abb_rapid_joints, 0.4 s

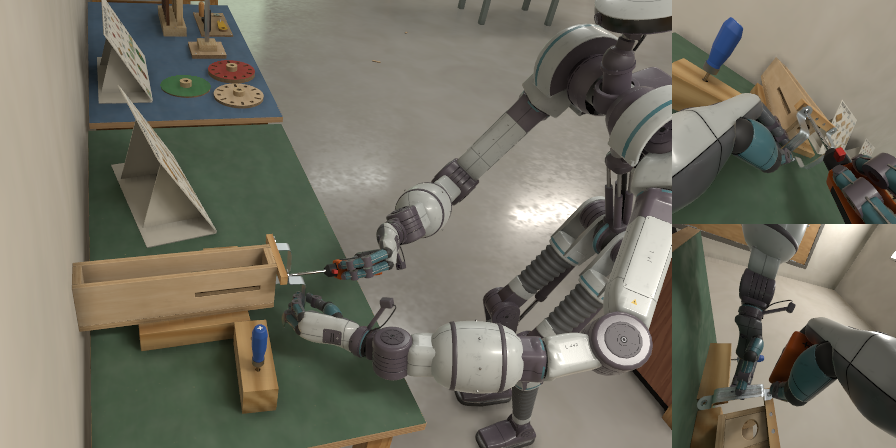R joints 46 11 -47 98 -23 -10 -11, 768 192 970, 97 18 -17, -8 86 50, 36, tips 26 30 154, 30 87 155, 5 86 154. L joints 59 44 -47 73 138 -28 -6, 857 213 899, 10 -96 -25, -99 -11 0, 2, tips 22 -48 153, 29 -70 155, 7 -70 155. Torso joints 490. Base. Camera 1146 1197 1888, -26 -76 -60, -97 23 13
T_ROB_R: MoveAbsJ [46.4,11.4,-46.9,97.9,-23.2,-9.7,-11.4], vmax, fine, tool0;
T_ROB_R: g_MoveTo 35.7;
T_ROB_R: Set_thumb [26.2,30.2,153.6];
T_ROB_R: Set_index [30.4,86.8,154.8];
T_ROB_R: Set_middle [5.4,85.8,153.8];
T_ROB_L: MoveAbsJ [59.3,43.9,-47.4,73.1,138.2,-27.5,-5.9], vmax, fine, tool0;
T_ROB_L: g_MoveTo 1.6;
T_ROB_L: Set_thumb [21.7,-47.9,152.7];
T_ROB_L: Set_index [29.1,-69.7,154.7];
T_ROB_L: Set_middle [6.5,-70.2,154.5];
Set_torso [490.0];
Set_base [0.0,0.0,0.0];

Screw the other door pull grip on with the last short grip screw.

T_ROB_R: MoveAbsJ [46.6,11.4,-46.8,97.8,-22.8,-9.8,-11.1], vmax, fine, tool0;
T_ROB_R: g_MoveTo 20.3;
T_ROB_R: Set_thumb [29.6,58.2,145.5];
T_ROB_R: Set_index [29.6,69.3,150.3];
T_ROB_R: Set_middle [5.6,78.9,151.9];
T_ROB_L: MoveAbsJ [58.7,43.7,-46.7,73.4,138.4,-27.4,-6.6], vmax, fine, tool0;
T_ROB_L: g_MoveTo 0.0;
T_ROB_L: Set_thumb [25.2,-70.2,143.9];
T_ROB_L: Set_index [28.9,-52.5,147.8];
T_ROB_L: Set_middle [6.5,-61.7,150.9];
Set_base [-0.1,0.0,0.0];
